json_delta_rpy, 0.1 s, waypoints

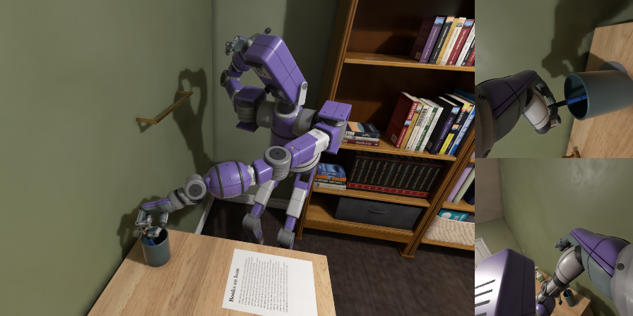R 172 -176 619, 74 58 -34, 67 -65 37, 96, tips 15 -12 123, 21 106 124, 4 106 125, -13 107 122. L 743 -195 136, 77 9 -63, -13 99 -1, 0, tips 18 -35 106, 19 -54 108, 7 -45 65, -10 -42 58. Camera 1082 309 752, -76 -41 -51, -50 87 4

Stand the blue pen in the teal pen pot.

{"right": {"position": {"x": 0.3, "y": 0.8, "z": -0.2}, "thumb": {"thumb_x": 0.0, "thumb_y": 0.1, "thumb_z": 0.0}, "ring": {"ring_x": 0.0, "ring_y": -0.1, "ring_z": 0.0}}, "left": {"position": {"x": -1.0, "y": -0.4, "z": -7.1}, "rotation": {"roll": -0.5, "pitch": -0.2, "yaw": 0.0}, "thumb": {"thumb_x": 0.5, "thumb_y": -1.9, "thumb_z": -0.7}, "index": {"index_x": 0.0, "index_y": 3.0, "index_z": -2.0}, "middle": {"middle_x": 0.0, "middle_y": -0.1, "middle_z": 0.0}, "ring": {"ring_x": 0.0, "ring_y": 0.0, "ring_z": -0.1}}}
